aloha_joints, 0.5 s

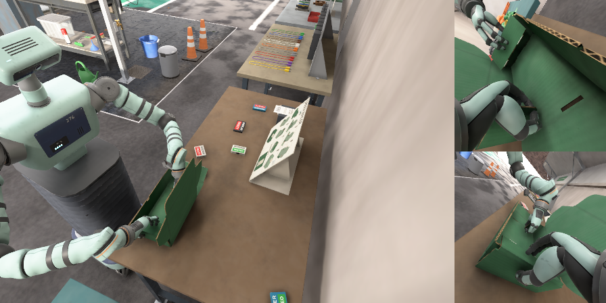R joints 57 46 -45 87 117 -69 -29, 529 -88 866, 2 20 -98, 12 97 20, 39, tips 13 17 104, 18 62 105, 3 73 105. L joints 44 36 -35 98 74 -80 -2, 532 118 804, 18 15 -97, -40 91 7, 0, tips 15 -27 91, 17 -38 89, 5 -37 53. Torso joints 218. Base. Camera 942 -302 1695, -31 62 -72, 88 48 4
[0.760, 0.635, -0.612, 1.709, 1.284, -1.395, -0.029, 0.00, 0.015, -0.027, 0.091, 0.017, -0.038, 0.089, 0.005, -0.037, 0.053, 0.991, 0.795, -0.782, 1.526, 2.045, -1.204, -0.502, 0.48, 0.013, 0.017, 0.104, 0.018, 0.062, 0.105, 0.003, 0.073, 0.105, 0.218, 0.000, 0.000, 0.000]

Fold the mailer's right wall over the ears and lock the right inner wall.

[0.762, 0.636, -0.613, 1.714, 1.283, -1.399, -0.027, 0.00, 0.017, -0.044, 0.079, 0.020, -0.024, 0.077, 0.005, -0.038, 0.052, 0.987, 0.791, -0.778, 1.519, 2.060, -1.215, -0.527, 0.25, 0.013, 0.022, 0.104, 0.018, 0.057, 0.105, 0.003, 0.069, 0.105, 0.219, 0.000, 0.000, 0.000]
